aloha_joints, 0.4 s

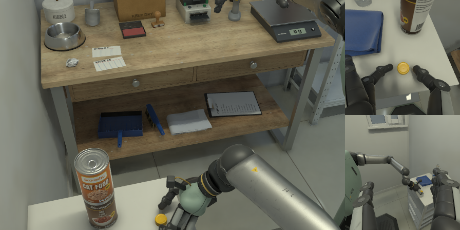R joints -38 65 82 138 -43 51 -172, 345 -241 456, 34 92 -20, 94 -34 0, 126, tips 0 -75 145, 23 74 147, 0 74 147, -23 74 147. L joints 72 21 -92 99 -57 -55 -132, 613 -6 28, 66 -13 -74, -21 -98 -2, 43, tips 0 32 145, 23 -102 129, 0 -29 146, -23 -102 129. Torso joints 773. Camera 730 506 846, -19 -71 -67, -97 25 1
[1.260, 0.370, -1.608, 1.735, -0.990, -0.952, -2.308, 0.34, 0.000, 0.032, 0.145, 0.023, -0.102, 0.129, 0.000, -0.029, 0.146, -0.023, -0.102, 0.129, -0.667, 1.135, 1.428, 2.415, -0.758, 0.896, -3.003, 1.00, 0.000, -0.075, 0.145, 0.023, 0.074, 0.147, 0.000, 0.074, 0.147, -0.023, 0.074, 0.147, 0.773]

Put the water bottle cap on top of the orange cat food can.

[1.253, 0.373, -1.634, 1.725, -0.933, -0.953, -2.342, 0.34, 0.000, 0.031, 0.145, 0.023, -0.102, 0.128, 0.000, -0.029, 0.147, -0.023, -0.102, 0.128, -0.667, 1.135, 1.428, 2.415, -0.758, 0.896, -3.003, 1.00, 0.000, -0.075, 0.145, 0.023, 0.074, 0.147, 0.000, 0.074, 0.147, -0.023, 0.074, 0.147, 0.773]
